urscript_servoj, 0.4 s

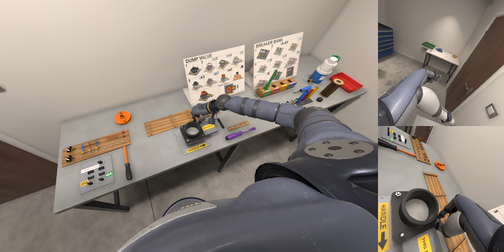R joints 35 53 -63 89 73 -33 -20, 523 -241 951, 3 4 -100, 71 70 5, 2, tips 16 34 124, 16 57 127, 7 45 63, -10 43 56, -22 41 51. L joints -2 139 22 138 -97 103 14, 398 404 1463, 74 40 -54, 48 -88 0, 96, tips 15 12 123, 21 -106 124, 4 -106 125, -13 -107 122, -28 -104 102. Torso joints 918. Base. Head -22 57. Camera 115 -26 1616, 50 -21 -84, -38 -92 0
servoj([0.6154, 0.9230, -1.0914, 1.5501, 1.2739, -0.5709, -0.3523]) # right
rq_move(251) # right
set_thumb([0.016, 0.034, 0.124]) # right
set_index([0.016, 0.057, 0.127]) # right
set_middle([0.007, 0.045, 0.063]) # right
set_ring([-0.010, 0.043, 0.056]) # right
set_little([-0.022, 0.041, 0.051]) # right
servoj([-0.0300, 2.4212, 0.3902, 2.4145, -1.6928, 1.7937, 0.2466]) # left
rq_move(0) # left
set_thumb([0.015, 0.012, 0.123]) # left
set_index([0.021, -0.106, 0.124]) # left
set_middle([0.004, -0.106, 0.125]) # left
set_ring([-0.013, -0.107, 0.122]) # left
set_little([-0.028, -0.104, 0.102]) # left
set_torso([0.918])
set_base([0.000, 0.000, 0.0000])
set_head([-0.3898, 1.0000])

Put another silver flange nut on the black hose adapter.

servoj([0.6154, 0.9232, -1.0915, 1.5484, 1.2753, -0.5713, -0.3544]) # right
rq_move(231) # right
set_thumb([0.016, 0.030, 0.124]) # right
set_index([0.015, 0.064, 0.125]) # right
set_middle([0.007, 0.043, 0.068]) # right
set_ring([-0.010, 0.041, 0.062]) # right
set_little([-0.022, 0.040, 0.055]) # right
servoj([-0.0303, 2.4208, 0.3895, 2.4140, -1.6937, 1.7933, 0.2462]) # left
set_base([0.000, 0.000, -0.0001])
set_head([-0.3877, 0.9980])
